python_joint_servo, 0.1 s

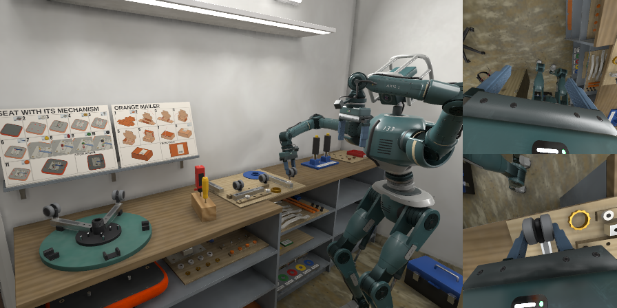R joints 92 82 -105 108 102 -77 -89, 363 -367 893, -10 24 -97, 92 39 0, 47. L joints 144 39 -120 91 130 -97 44, 431 213 1202, 0 0 -100, 0 -100 0, 110. Torso joints 386. Base. Camera 1118 1078 1408, -25 -93 -25, -97 26 1
right.servo_j([1.609, 1.425, -1.831, 1.893, 1.774, -1.350, -1.553])
right.gripper.move(0.047)
left.servo_j([2.505, 0.675, -2.086, 1.593, 2.260, -1.701, 0.774])
left.gripper.move(0.110)
torso.move(0.386)
base.move(0.000, 0.000, 0.000)

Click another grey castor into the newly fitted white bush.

right.servo_j([1.597, 1.419, -1.834, 1.887, 1.774, -1.332, -1.553])
right.gripper.move(0.038)
